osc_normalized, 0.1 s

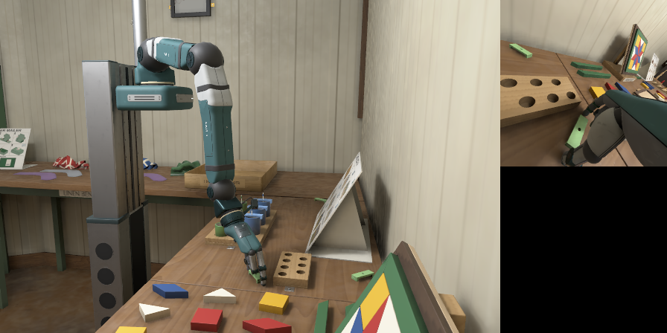R 443 -375 14, 17 10 -98, 48 -88 0, 50, tips 15 2 124, 15 91 125, 6 43 74. Base. Camera 534 -1296 456, -11 98 -17, 99 11 0

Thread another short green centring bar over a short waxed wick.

[0.000, 0.000, 0.000, 0.000, 0.000, 0.000, 0.00, 0.000, 0.012, 0.000, 0.001, -0.024, -0.002, 0.000, 0.000, 0.000, 0.000, 0.000, 0.000]
